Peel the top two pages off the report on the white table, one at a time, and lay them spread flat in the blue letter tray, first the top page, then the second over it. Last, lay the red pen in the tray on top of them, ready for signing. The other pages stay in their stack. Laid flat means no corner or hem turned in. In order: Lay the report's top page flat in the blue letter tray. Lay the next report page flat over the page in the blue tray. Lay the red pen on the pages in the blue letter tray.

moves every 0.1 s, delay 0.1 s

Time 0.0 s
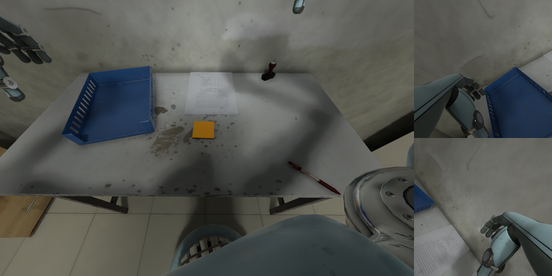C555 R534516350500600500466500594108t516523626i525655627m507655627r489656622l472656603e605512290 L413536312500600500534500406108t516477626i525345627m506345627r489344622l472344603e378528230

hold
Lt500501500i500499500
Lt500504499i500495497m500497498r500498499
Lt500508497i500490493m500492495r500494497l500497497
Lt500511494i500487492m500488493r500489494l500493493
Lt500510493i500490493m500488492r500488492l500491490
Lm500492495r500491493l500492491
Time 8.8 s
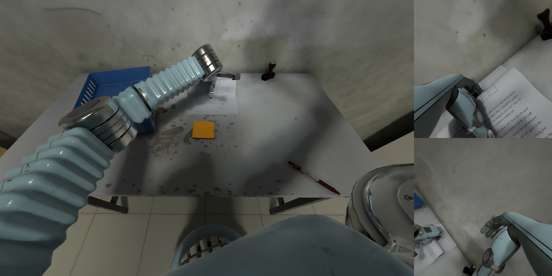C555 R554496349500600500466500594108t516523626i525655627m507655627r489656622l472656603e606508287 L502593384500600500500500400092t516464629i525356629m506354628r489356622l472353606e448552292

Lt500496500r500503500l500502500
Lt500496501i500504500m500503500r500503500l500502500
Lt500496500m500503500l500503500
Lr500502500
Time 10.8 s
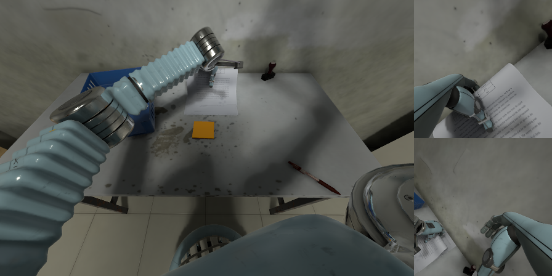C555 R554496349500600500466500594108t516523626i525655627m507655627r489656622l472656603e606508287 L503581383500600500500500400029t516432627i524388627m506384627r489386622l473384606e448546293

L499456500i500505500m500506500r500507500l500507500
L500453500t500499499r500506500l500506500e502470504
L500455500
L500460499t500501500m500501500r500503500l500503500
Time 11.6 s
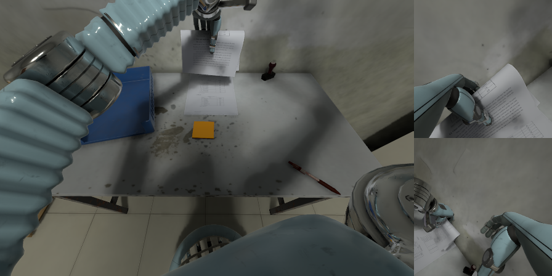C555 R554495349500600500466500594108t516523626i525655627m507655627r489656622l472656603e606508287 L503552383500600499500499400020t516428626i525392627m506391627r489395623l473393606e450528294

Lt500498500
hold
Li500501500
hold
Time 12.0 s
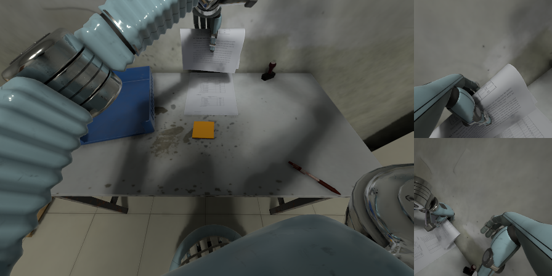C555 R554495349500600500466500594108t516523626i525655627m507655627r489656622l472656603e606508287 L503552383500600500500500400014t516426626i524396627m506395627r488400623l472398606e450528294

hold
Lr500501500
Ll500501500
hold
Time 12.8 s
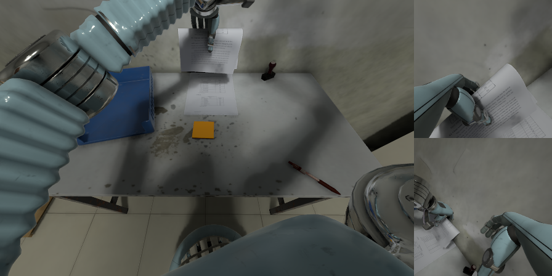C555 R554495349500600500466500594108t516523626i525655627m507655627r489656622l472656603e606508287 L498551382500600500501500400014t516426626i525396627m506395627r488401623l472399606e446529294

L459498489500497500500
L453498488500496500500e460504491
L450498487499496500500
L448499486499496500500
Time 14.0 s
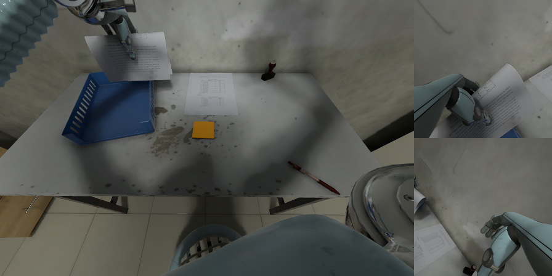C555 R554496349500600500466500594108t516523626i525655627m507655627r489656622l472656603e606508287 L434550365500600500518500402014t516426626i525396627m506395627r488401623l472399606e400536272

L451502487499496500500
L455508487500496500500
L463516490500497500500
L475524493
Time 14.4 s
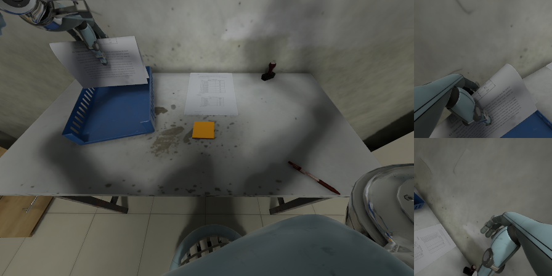C555 R554496349500600500466500594108t516523626i525655627m507655627r489656622l472656603e606508287 L415554360500600500523500403014t516426626i525396627m506395627r488401623l472399606e391539261

L486527496500499501500
L494523498500499501500
L498515499
L500507500
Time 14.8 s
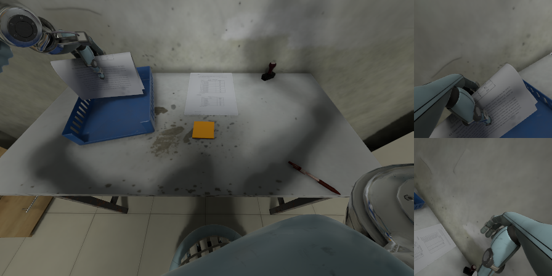C555 R554496349500600500466500594108t516523626i525655627m507655627r489656622l472656603e606508287 L411563358499600500524500403014t516426626i525396627m506395627r488401623l472399606e389543257

L500502500
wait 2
L500500500i500499500m501499500r500499500l500499500
L500501500t500507503i501492501m501492501r500490501l500490501
L500502499t500518503i500482501m500484501r500479501l500482501
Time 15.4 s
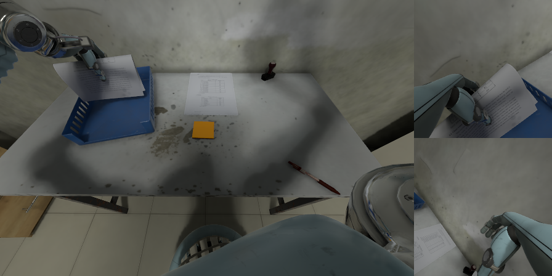C555 R554496349500600500466500594108t516523626i525655627m507655627r489656622l472656603e606508287 L411564359499600500524500403017t516428627i525394627m507393627r488398623l472396606e389544257

L500502499t500518501i500479500m500480500r501475500l500479500
L500501500t500511500m500485499l501485499
L500501500t500506499m500492499r500490499l500490499
L500500500t500504499r500496499l500493499
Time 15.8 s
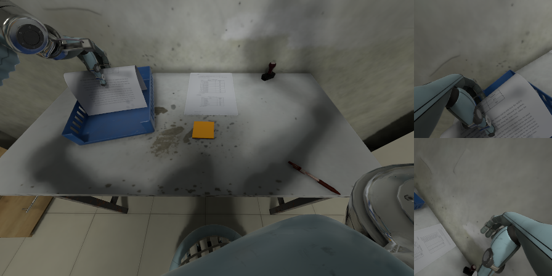C555 R554496349500600500466500594108t516523626i525655627m507655627r489656622l472656603e606508287 L411565359499600500524500403056t516446630i525374627m507373627r489374623l473374607e389544257

L500498499
L500496499t500502499
L500496500l500499500e499495500
L500497500
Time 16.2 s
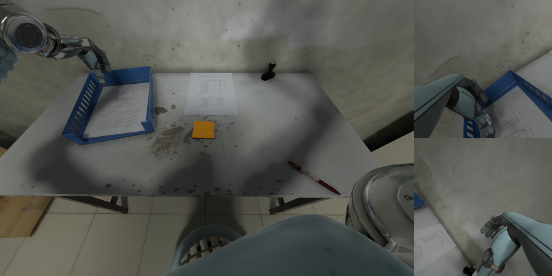C555 R554496349500600500466500594108t516523626i525655627m507655627r489656622l472656603e606508287 L411564359499600500524500403059t516449628i525373627m507373627r489372622l472370606e389543257

hold
hold
L507500501t500512499i500488500m500488500r500488500l500488500
L515501504500501500500t500519500i500476500m500476500r500479500l500478500
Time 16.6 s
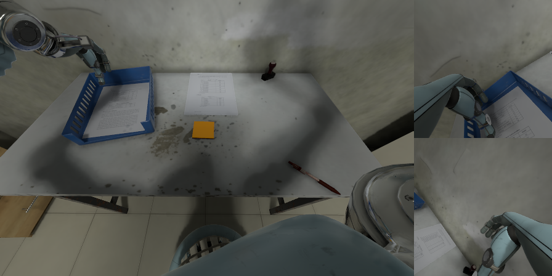C555 R554496349500600500466500594108t516523626i525655627m507655627r489656622l472656603e606508287 L412564359499600500524500403064t516451628i525371628m507370627r489369623l472366606e389543258

L527501507500502500500t501526499i500468496m500476498r500469496l500474492
L538502509500503500500t501531492i500470490m500475494r500477493l500480487
L546502511500504500500t500525491i500480490m500482493r500483493
L550503513500504500500i500490494m500484492r500487493l500493493
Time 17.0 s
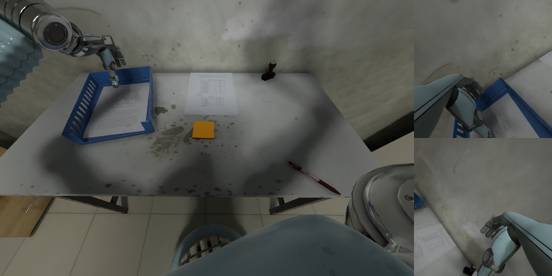C555 R554496349500600500466500594108t516523626i525655627m507655627r489656622l472656603e606508287 L427565363499600500520500402108t517485622i525333620m507338623r489338617l472337595e396544266

L552503513500504500500r500491496l500496495
L552503513500505499500e526499525
L552502513501505499500
L552502513501504500500
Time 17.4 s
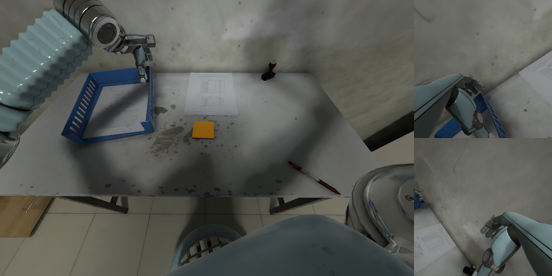C555 R554495349500600500466500594108t516523626i525655627m507655627r489656622l472656603e606508287 L450566369500600500513500401108t516491619i525330618m507330618r489329613l472333591e407545277

L552503512500504500500
L552505512500504500500
L550509513501504500500
L549514512501504500500e534502515
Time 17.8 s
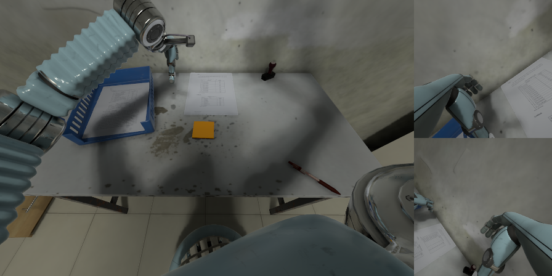C555 R554495349500600500466500594108t516523626i525655627m507655627r489656622l472656603e606508287 L473569375499600499507499400108t516491619i525330618m507330617r489329613l472333590e423545287

L547520511501504499500e533504512
L544526511501504499500
L540531510501504500500
L535533509501503500500
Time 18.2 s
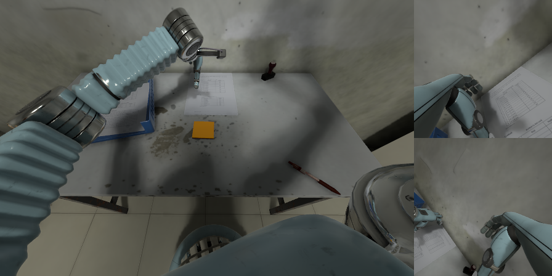C555 R554496349500600500466500594108t516523626i525655627m507655627r489656622l472656603e606508287 L492580380499600499501499400108t516491619i525330618m507330617r489329613l472333590e438548291

L528530507500502499500
L521523505500502499500
L511517503
L503512501
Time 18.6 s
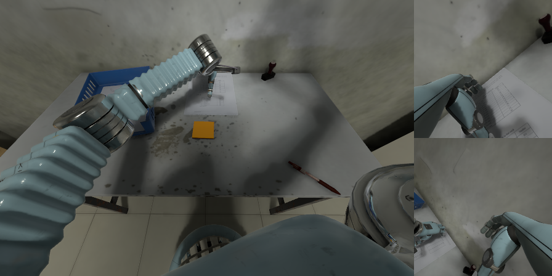C555 R554496349500600500466500594108t516523626i525655627m507655627r489656622l472656603e606508287 L502590383500600499499499400108t516491619i525330618m507330617r489329613l472333590e447552292

L500507500
L500502500501500500500
hold
hold
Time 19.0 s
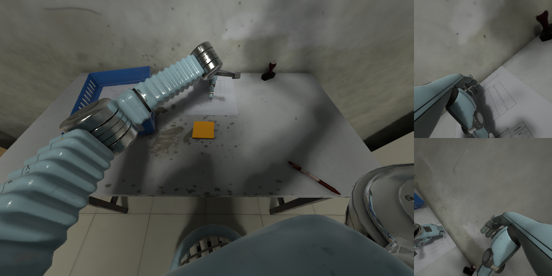C555 R554495349500600500466500594108t516523626i525655627m507655627r489656622l472656603e606508287 L502592383500600500499500400108t516491619i525330618m507330617r489329613l472333590e448553291

L499504500
L499509500
L500511500
L500510499
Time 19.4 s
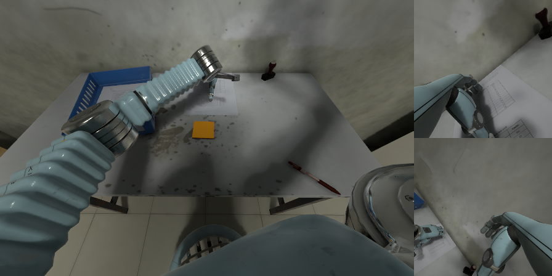C555 R554496349500600500466500594108t516523626i525655627m507655627r489656622l472656603e606508287 L502595383500600500499500400108t516491619i525330618m507330617r489329613l472333590e448555291

hold
L500503499
hold
hold
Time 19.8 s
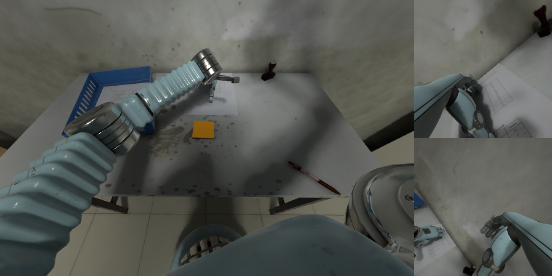C555 R554496349500600500466500594108t516523626i525655627m507655627r489656622l472656603e606508287 L502596383500600499498499400108t516491619i525330618m507330617r489329613l472333590e448555291

L499501499t500496502i500505504m500505504r500505504l500504505
L499500500
L499499500r500505504
L499499499t500495503i500505504m500505504r500505503l500502502
L500498499i500505503m500505503l500502502
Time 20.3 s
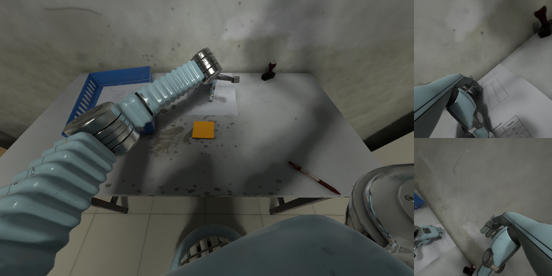C555 R554496349500600500466500594108t516523626i525655627m507655627r489656622l472656603e606508287 L502595383500600500498500400108t516488620i525334621m507333621r489334617l472337595e448555291

Lt500496503m500505503l500502502
L499499500t500498500m500502500r500505503l500505505
Lt500495502i500505502m500503501r500506503l500505505
Lt500494502i500506503m500504501l500504504
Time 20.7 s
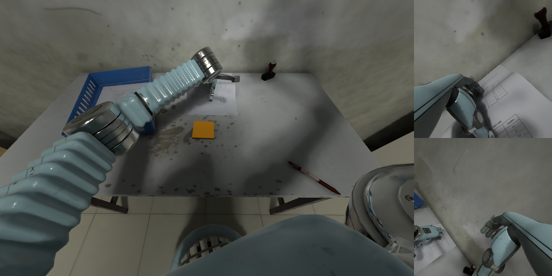C555 R554495349500600500466500594108t516523626i525655627m507655627r489656622l472656603e606508287 L502595383500600500499500400108t516485622i525338624m507337623r489339620l472341599e448555291

hold
Lt500496502i500504502r500502501l500501502
L500501499t500501500i500501500m500500501
Li500499500r500502501
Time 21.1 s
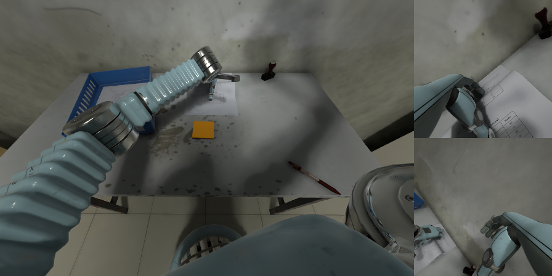C555 R554495349500600500466500594108t516523626i525655627m507655627r489656622l472656603e606508287 L502594383500600500499500400108t516480625i525342626m507341624r489344622l472343602e448555291

Ll500501501
L500500500t500499501i500502501m500501501
L499499500t500495502i500505502m500503501
Lt500494502i500506502m500504501r500501500
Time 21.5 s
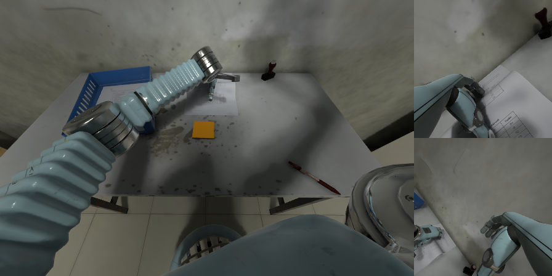C555 R554495349500600500466500594108t516523626i525655627m507655627r489656622l472656603e606508287 L502594383500600500499500400108t516481625i525342626m507340625r489345623l472345604e448554291

L500499499t500494502i500505502
L500499499t500494502i500505503m500503502r500503500l500501501
Lt500494501i500506502m500504502r500504500l501502502
Lt500494501i500507502m500505502r500505500l501503502
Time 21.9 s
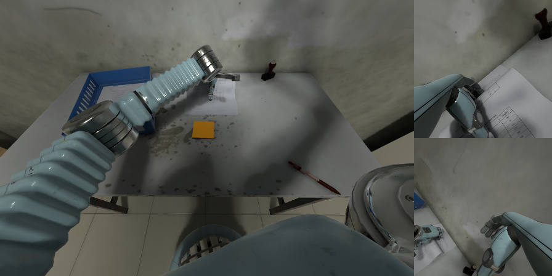C555 R554495349500600500466500594108t516523626i525655627m507655627r489656622l472656603e606508287 L502594383500600500499500400108t516474627i525347628m507345626r489347623l472345604e448554291

hold
Lt500492500i500508501m500507501r500507500l500506501
Li500508500m500506500
Lm500505500l500504499
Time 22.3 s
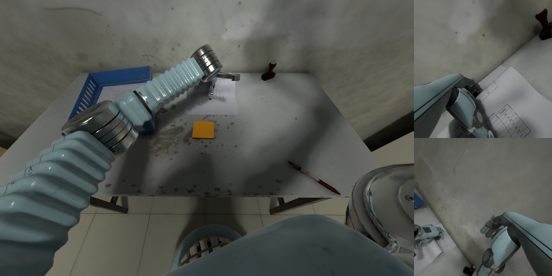C555 R554495349500600500466500594108t516523626i525655627m507655627r489656622l472656603e606508287 L502593383500600500499500400098t516467628i525354629m507351628r489354623l473352607e448554291

Lt500496500i500505500m500504500r500503500l500503499
Lt500496499i500504500m500503500r500503500
Lt500495500i500504500m500503500r500503500l500503500
L500501500t500496501i500504500m500503500r500503500l500503500
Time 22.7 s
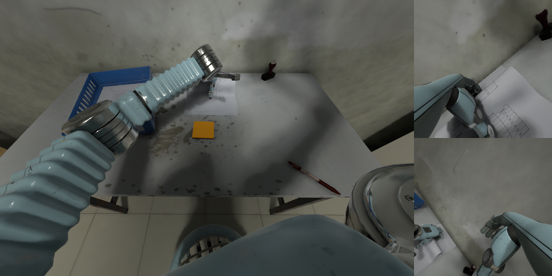C555 R554496349500600500466500594108t516523626i525655627m507655627r489656622l472656603e606508287 L502593383500600500499500400088t516463628i525360628m506356628r489358623l473356606e448554291

Lt500496500m500503500r500503500
hold
Lt501496499i500502500m500502500r500502500l499501500
L500500499t500495500i500505500m500504500r500503500l499503500
